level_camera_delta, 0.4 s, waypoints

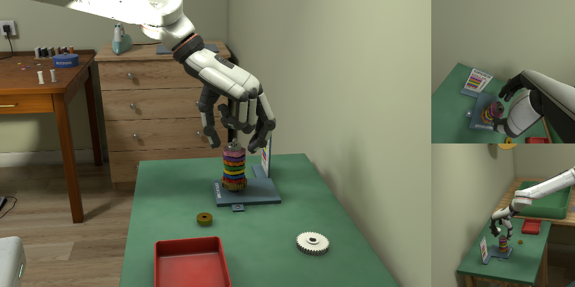R 36 328 798, 2 100 -1, 98 -2 -21, 57, tips 21 27 176, 33 105 178, 9 106 178, -14 57 94, -30 56 84. Base. Camera 454, 0 39 92, 100 1 0

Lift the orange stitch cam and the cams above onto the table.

R500535500500500499499t500500500i501500500m499500500r500500500l500500500 B500500500
